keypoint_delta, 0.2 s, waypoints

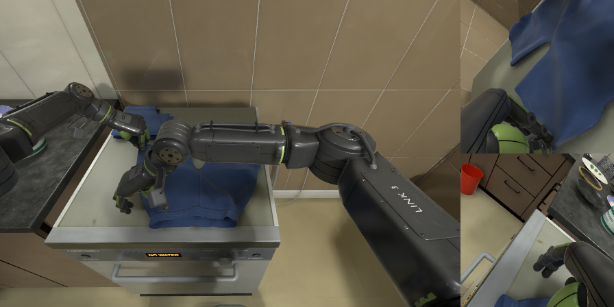R -204 452 255, 0 100 -1, -100 0 -4, 72, tips 15 4 125, 23 91 125, 6 90 125, -10 40 66, -21 39 60. L -305 490 509, -1 99 14, -100 1 -8, 0, tips 16 -40 126, 25 -49 125, 8 -49 126, -10 -43 56, -22 -41 51. Base. Head 0 46. Camera 529, 0 72 69, 100 0 0

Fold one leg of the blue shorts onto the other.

R500503500478500499522500501t500512500i500487500m500488500r500500501l501500500 L500500500t501474490i495511495m497511494r500501500l501500501 B500500500
